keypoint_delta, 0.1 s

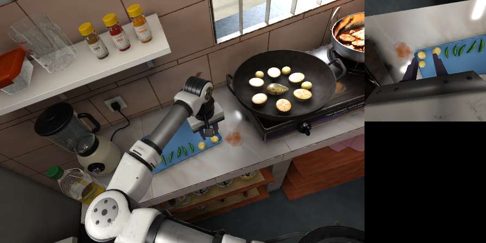R -52 625 402, 1 100 -1, -94 1 -35, 38. Base. Camera 1382, -19 78 59, 97 24 0

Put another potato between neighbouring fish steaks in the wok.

R469531508496500498504500500
